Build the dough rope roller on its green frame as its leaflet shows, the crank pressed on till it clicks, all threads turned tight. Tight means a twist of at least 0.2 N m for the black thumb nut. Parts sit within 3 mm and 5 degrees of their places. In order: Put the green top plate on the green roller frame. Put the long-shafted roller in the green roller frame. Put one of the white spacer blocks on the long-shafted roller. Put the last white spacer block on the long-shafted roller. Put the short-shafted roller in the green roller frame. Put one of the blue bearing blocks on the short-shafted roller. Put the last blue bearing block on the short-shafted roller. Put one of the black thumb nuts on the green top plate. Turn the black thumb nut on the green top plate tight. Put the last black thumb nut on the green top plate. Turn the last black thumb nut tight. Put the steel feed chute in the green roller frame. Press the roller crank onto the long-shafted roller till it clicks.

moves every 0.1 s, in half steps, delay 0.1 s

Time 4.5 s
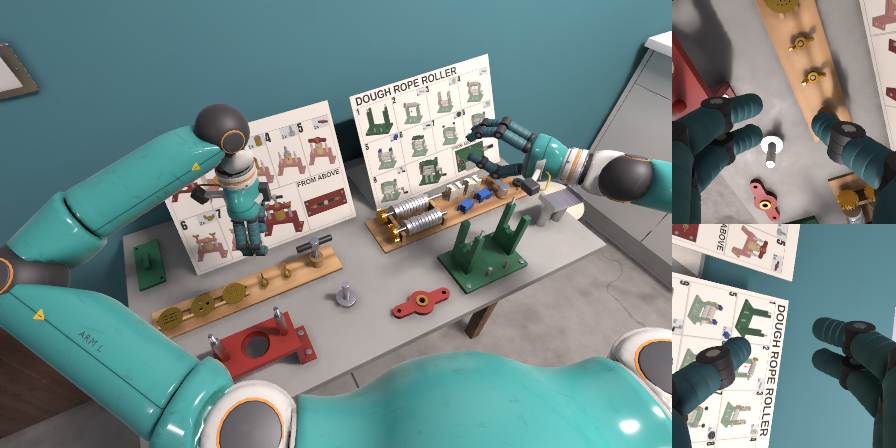C548 R559609393419514557481402497033t500473644i512524645m488524645e661591309 L456630358500600499502501600029t500526645i512480646m488480646e402587310

R486504503497502497500t500494502i500506502m500506502e493498512 L489502499500494500500t500481494i500512496m500512496
R488504503497500497500t500497501i500504501m500504501e492488508 L489502499500494500500t500500501i500498500m500498500
R488502503497500497500e490486511 L489500499500494500500t500505502
R486504503497500495500e491492515 L491500498500492500500
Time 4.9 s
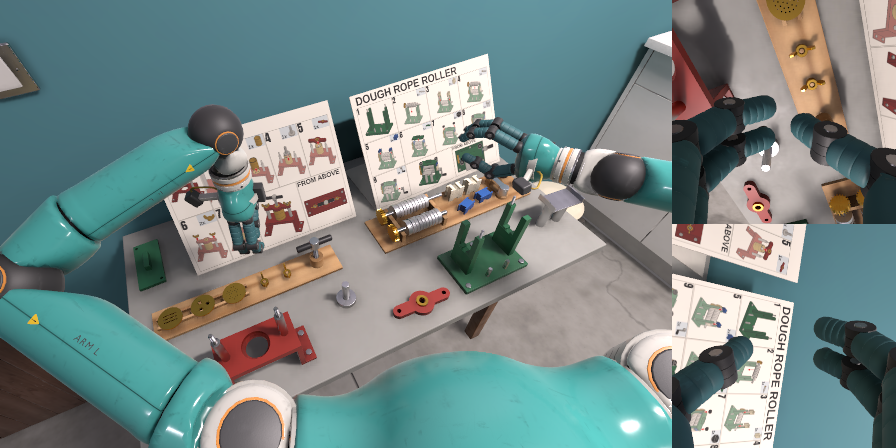C548 R556609394420517558479402499041t500470645i512528647m488528647e660590312 L454630358500600500496500600014t500516643i512485645m488485645e401587308

R484506504e493494514 L489502499500492500500
R487508505497502497500e491494515 L489500499500494500500i500498501m500498501
R486502503497502497500e493494514 L489500497500494500500
R486504503497500497500 L491500496500492500500
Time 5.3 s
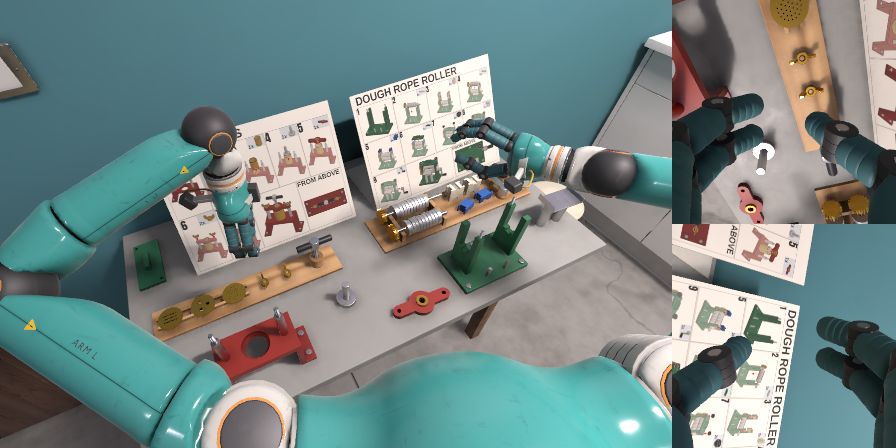C548 R553611395421521558476403501042t500470646i512529647m488529647e658588315 L452630358500600500491500600027t500523646i512478646m488478646e400588306

R486504503497500497500 L491502498500492500500
R486504503 L489502499500494500500
R486504503497502497500 L489500499500494500500
R486504503 L489500499500492500500
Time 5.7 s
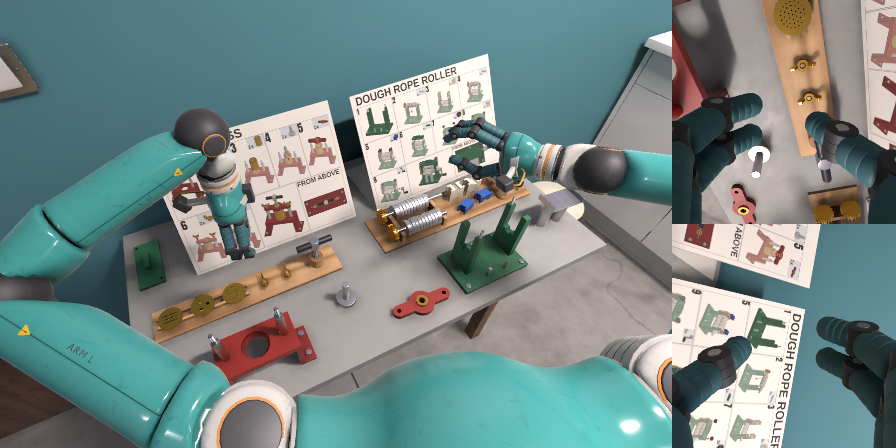C548 R550612396422524558474404504042t500470646i512529647m488529647e657587318 L449630357500600500486500599028t500523646i512478647m488478647e400588304

R486504503497500497500 L489502499500492500500
R489506505497500497500 L491502498500494500500
R488504503497500497500 L491500496500494500500
R486504503497502497500 L489500497500494500500
